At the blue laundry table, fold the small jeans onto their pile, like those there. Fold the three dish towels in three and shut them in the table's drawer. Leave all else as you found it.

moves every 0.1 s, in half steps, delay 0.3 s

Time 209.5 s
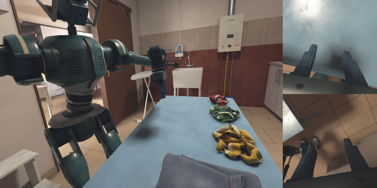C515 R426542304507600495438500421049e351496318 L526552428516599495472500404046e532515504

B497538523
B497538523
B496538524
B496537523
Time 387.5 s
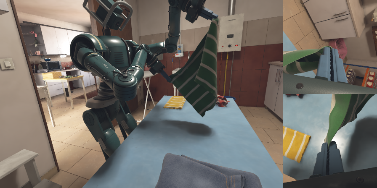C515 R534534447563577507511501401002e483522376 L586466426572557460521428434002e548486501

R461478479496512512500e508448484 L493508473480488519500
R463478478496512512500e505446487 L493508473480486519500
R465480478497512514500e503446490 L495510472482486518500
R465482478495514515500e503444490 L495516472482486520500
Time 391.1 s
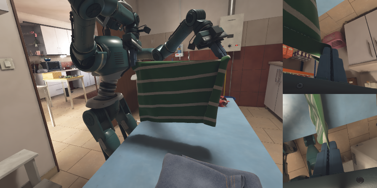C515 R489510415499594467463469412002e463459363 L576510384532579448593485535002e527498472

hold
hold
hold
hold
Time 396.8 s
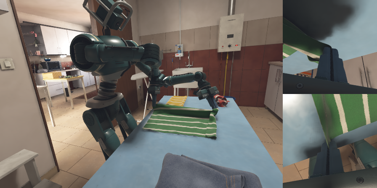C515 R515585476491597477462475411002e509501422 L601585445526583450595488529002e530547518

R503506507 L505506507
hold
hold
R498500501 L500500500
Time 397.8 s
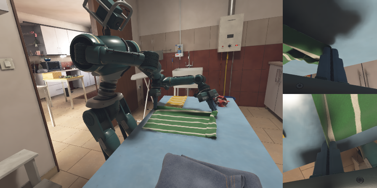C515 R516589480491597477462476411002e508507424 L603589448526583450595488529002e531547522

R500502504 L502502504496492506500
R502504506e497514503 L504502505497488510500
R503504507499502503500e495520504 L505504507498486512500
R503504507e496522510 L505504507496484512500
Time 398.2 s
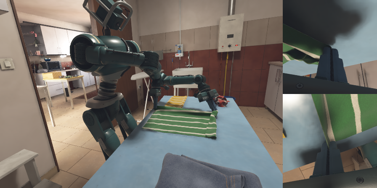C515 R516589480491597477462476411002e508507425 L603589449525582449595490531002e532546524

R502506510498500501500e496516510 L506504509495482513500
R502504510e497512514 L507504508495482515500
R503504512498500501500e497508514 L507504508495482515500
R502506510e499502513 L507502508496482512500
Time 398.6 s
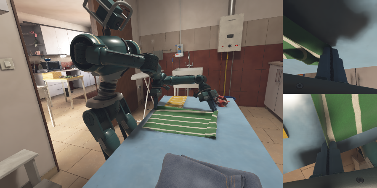C515 R517590482489597477462475411002e507511426 L604589450523583450591499541002e532546523

R502506510e498506512 L507502508496482512500
R501504508e497512508 L507502506496484510500
R499502507498502501500e494516507 L506500504497486508500
R499502507e493518505 L506500504499490507500
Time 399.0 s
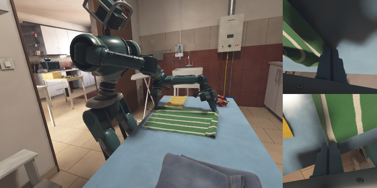C515 R518591484490596476462473411002e507513429 L605591452521584450585510552002e533545522

Re494516502 L505500502497494503500
R497500503501500502500 L504500500498496501500
hold
hold
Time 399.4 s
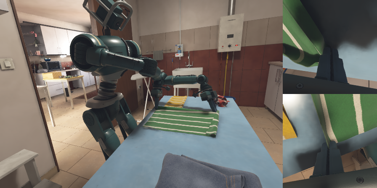C515 R519591485489596475461473412002e506516430 L606591454519585451579516559002e533545522

R500500500500500500500 L500500500500500500500
hold
hold
hold
hold
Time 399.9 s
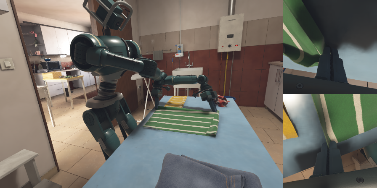C515 R519591485490596475462473412002e506516430 L605591454519585451579517559002e533545522

R500500500 L500500500500500500500
hold
hold
hold
R498500501500500500529 L502500499500500500529
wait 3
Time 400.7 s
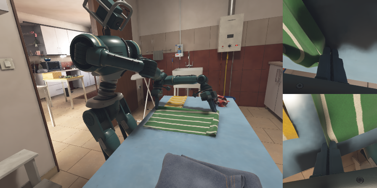C515 R519591485489596475462473412006e506516430 L605591454518585451579517559009e533545522

hold
R502500499
hold
hold
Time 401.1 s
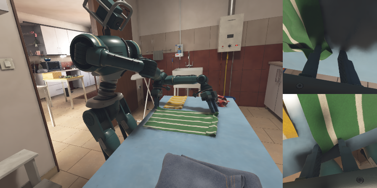C515 R519591485489596475462473412031e506516430 L606591454519585451579517559031e533545521

R497498503 L509494501499498498500
R495496509501498502500 L519490503498496496500e509490507
R498490520 L525486514e518482517
R503484529e489526522 L526484526501500497500e521480524
R503478523500504500500e489528511 L520480527504506494500e515482522
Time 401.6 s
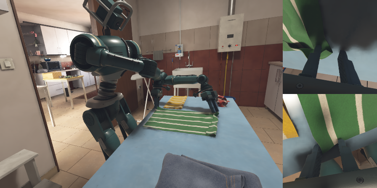C515 R519591486489596475462473411031e506516431 L607590454520584450578516560031e534544522

R502476510501508497500e497506497 L512478523508514493500
R502474504503508497500e503494490 L508476520509518490500
R500476500505508496500 L508478519510522487500
R500478500505510496500 L505480517510522487500
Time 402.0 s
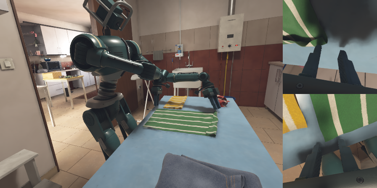C515 R519586490489596476460473412031e504519433 L611586459521585452582512556031e538540526

R501478497503510497500 L503478514510522487500
R499478498503510497500 L503478514512522487500
R498478496505510496500 L502478514512522487500
R500478494505510496500 L499480513512522487500
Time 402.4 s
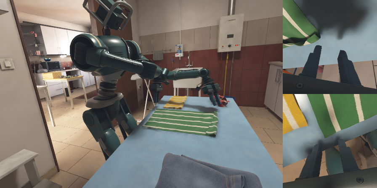C515 R519581490490597480453477415031e505518430 L613581463522586455591499543031e539538529

R499480492503510497500 L496480512510522487500
R498480490503510497500 L494480511510522487500
R497480488505510496500 L493480509513522488500
R497484486503508497500 L491482510511520489500
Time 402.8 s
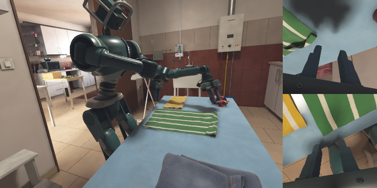C515 R519576489492598483446482418031e506516426 L613576466524588458596487526031e540536533

R497488488503508497500 L492482507507518491500
R498490490 L491490506506514493500
R499492492502504499500 L495492504504508494500
L496496502503504497500
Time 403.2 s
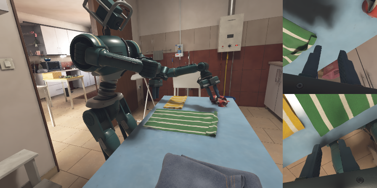C515 R518573487494599487440486421031e506515421 L611572468525589461597477510031e541535536

R499500498
hold
hold
R496498491500504500500 L493496503501502502500
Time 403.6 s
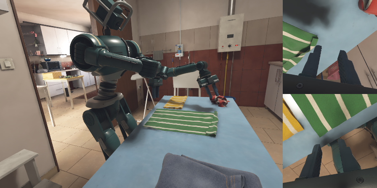C515 R518572485494599488439487422031e506515419 L610571468526589462596474505031e541535537

R492496480499508498500 L483494507503502501500
R488496466501514497500 L474492511504504500500
R484494457501520497500 L465490514507506501500
R481494447501524497500 L457488517510508503500
R479494444502526495500 L452488520510508504500
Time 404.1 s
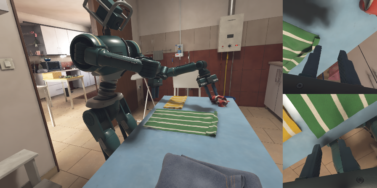C515 R517571482495599488435487425031e505515414 L607570469525590463597474504031e540536539

R480496441502528495500 L448492521510508504500e495498530
R481496443501530497500 L446494520510508503500
R480498446501528497500e472512442 L445496518510508503500
R479498448500528496500 L445496518512508504500
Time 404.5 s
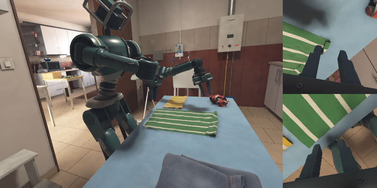C515 R512570471496599491422491438031e501515400 L598568473522592468597476496031e539536545

R481498449500528496500 L445498518512508504500
R484498450500528496500 L445500518510508503500
R484500455503528497500 L443500519510508503500
R485500459503528497500 L442500517510508504500
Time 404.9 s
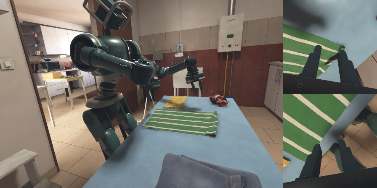C515 R508569459497600492410494456031e495517388 L586566477519595475597478489031e537537551

R486502460500526496500 L440502516510508504500
R487504462501526497500 L441504515509508505500
R487506464501526497500 L439506514509508505500e490502519
R490508465501524497500 L437510510508508503500e490502517
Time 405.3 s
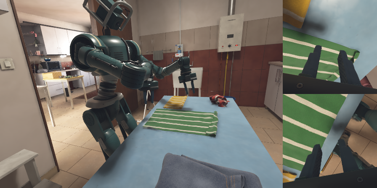C515 R504569449499600495403498476031e488517378 L573567481515597481596481481031e534538555

R488510466502522499500 L435514509506506504500
R488514466502522499500 L432516508507506506500
R489518468501524497500 L431520506509508505500
R490520470501524497500 L430524503507508506500
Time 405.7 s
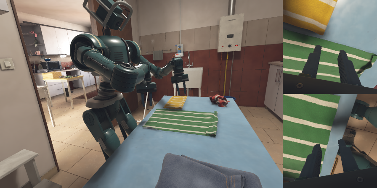C515 R502571441500600496400500495031e480518371 L559568484512598486595485475031e532539559

R491522471502524499500 L429526501507508506500
R491526473502524499500 L428530499508508503500
R494528474501522497500 L426532500508506503500
R492528475501522497500 L426532500506506504500
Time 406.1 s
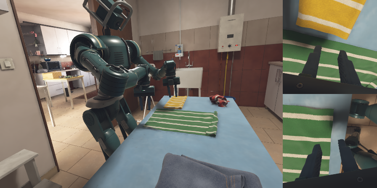C515 R499575434501600497401502513031e472520365 L544573485508599491594490469031e528543559

R494526479501522497500 L432532498506506504500e484518493
R496524484501518497500 L441528498506506504500
R498518490502512499500 L456522498503504503500
R497512493500510500500 L469516498503504503500
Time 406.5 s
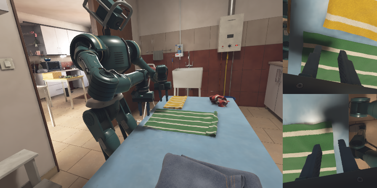C515 R497581429502600498405503530031e464522362 L528580485505600496593494464031e524548558

L484508498
R500502500
hold
hold
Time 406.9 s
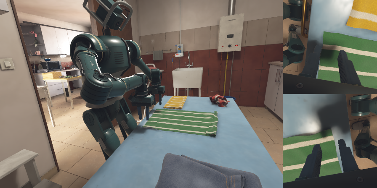C515 R497584427503600498408503539031e461523361 L519584485503600499592497461031e521550557

R500506500 L500504500
R499512498 L501512502
R501520497 L501520502
R501524497 L501526502499500498500
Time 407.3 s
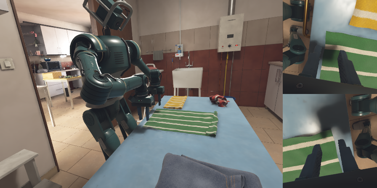C515 R497585427503600498408503539031e461523361 L519584485503600499592497461031e521550557

R500528496 L500528500
R498526496502500499500 L500526500
R501522497 L498522501
R502514499 L500514500
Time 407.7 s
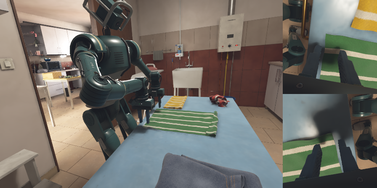C515 R497590426503600498408503539031e460525361 L519590485503600498592496461031e519551558

R500506500 L502508499
L500502500
hold
R500500500
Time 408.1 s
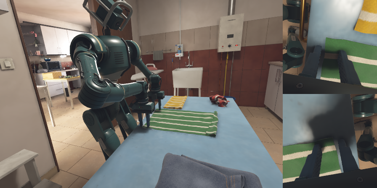C515 R497593426503600499408503539031e459526361 L519593485503600498592496461031e518551559

hold
R500502500 L500502500
R500504500 L500504500
R500506500 L500506500
R500506500 L500506500
R500506500
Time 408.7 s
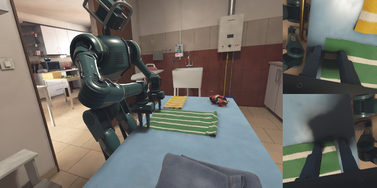C515 R497593426503600499408503539031e459526362 L519593485503600498592496461031e518551559

hold
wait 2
R500504500 L500504500
hold
hold
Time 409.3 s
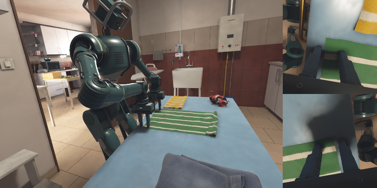C515 R497594426504600499408504539031e459527362 L519593485504600498592496461031e518551559

R502504499501500502469 L502504499500500500469
R507504497 L507504497
R509504496 L511504495
R509504496 L509504496
R509504494 L507504497
R507504495 L507506497
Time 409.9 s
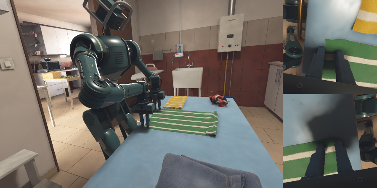C515 R498594425503600499408503539011e460526362 L521593485504600498592496461011e519551559

L506504500
hold
R503504497
L503506501
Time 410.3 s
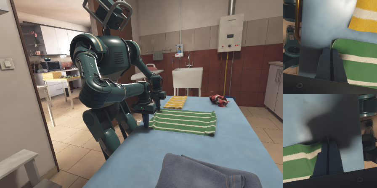C515 R499594425503600499408503539001e460526362 L522593484503600498592496460002e519551558

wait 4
R501500497 L503500501
R503494497499502498500 L504496500
R505486496 L506488500
R504480498497500497500 L506478500501500497500
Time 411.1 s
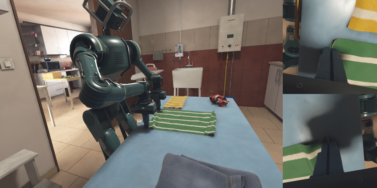C515 R500593425503600499408503539001e460526362 L522593484503600498592496460002e519551558

R504474498 L506474500
R506472498499500498500 L507472497499498498500
R505474496499500498500 L507474497499498498500
R503476497497500497500 L506478498499500498500
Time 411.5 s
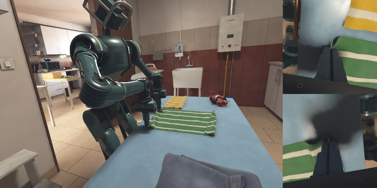C515 R500589424505600498408505539001e461524361 L523589484505600499592495461002e521551557

R502482499 L504482498
R502488499 L502488499
L502494499501500497500
hold
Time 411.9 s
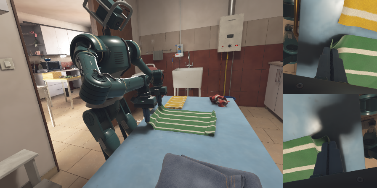C515 R501584424507600497408507539001e461522360 L524584483506600498592494461002e522550556

L500500500500500500500
hold
R500498500 L501500502
R504490498499500498500 L506490498499500498500
R509480496 L511478495
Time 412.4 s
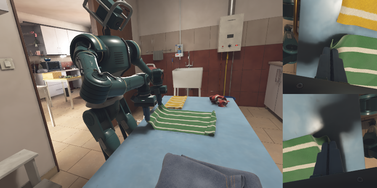C515 R501583424507600497408507539001e461522360 L525583483506600498592493461002e522550555

R517466493498500496500 L518464491498500496500
R522454491498500494500 L523454488498500494500
R525442488497500493500 L531442485497500493500e531482475
R530436488497500493500 L534436482497500493500e541472474
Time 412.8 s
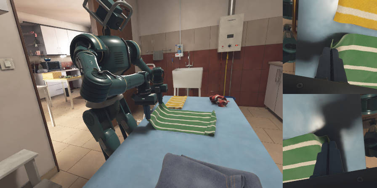C515 R503579423508600496408509539001e462520360 L527579482508600497592491461002e524549553

R533432486497500493500 L536432481497500493500e553456476
R533434486497500493500 L536432483497500493500e555446482
R535434486497500493500 L537434485497500493500e550442486
R538434487497500493500 L537434485496500491500e546442486
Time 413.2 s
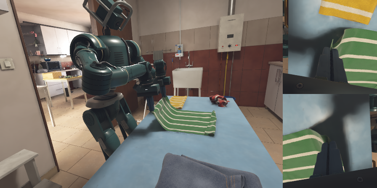C515 R510565420514599494409515539001e465514359 L534565478513599494591486461002e533543548

R538434487496500491500 L539434484496500491500e540444486
R537434485496500491500 L541434483496500491500e535444486
R539434484496500491500 L541434483496500491500e531446485
R539436484495500489500 L539434484495500489500e527446487
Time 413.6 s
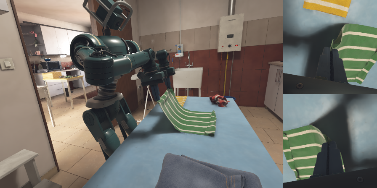C515 R517551417520598492410521539001e468506358 L542551475520598492590479462002e543530544

R541434483495500489500 L541434483495500489500e527434491
R541434483495500489500 L541434483495500489500e525424498
R543436483495500489500 L541436483495500489500e521422504
R543436483495500489500 L543434483494500490500e516420502
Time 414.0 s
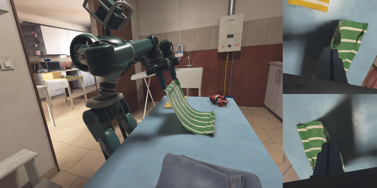C515 R526536413527596489412529538001e470499359 L551536471527596489588471462002e549517541

R543436483495500489500 L543434484494500490500e511420506
R544436482495500489500 L543434484495500489500e507420501
R544436482496500491500 L543436483495500489500e505432496
R544438482496500491500e509482505 L544436482495500489500e503450490
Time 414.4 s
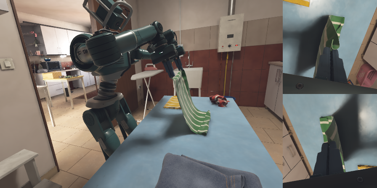C515 R535522410535593486415537537001e473492360 L560522467534593485585463464002e553500542

R544438482495500489500e513472510 L544438482495500489500e500462483
R546438481494500490500e511464511 L544438482495500489500
R546438481494500490500 L546436481495500489500
R546440481495500489500 L548440480495500489500
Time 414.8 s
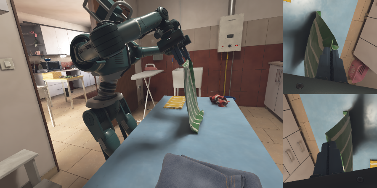C515 R545508405541590483418544536001e476486362 L569508463541590482582456465002e554488540

R550440480495500487500 L548440480495500489500
R548442480495500487500 L546440479495500489500
R544446482495500489500 L543446483495498489500
R538454482496500491500 L539454484495498489500
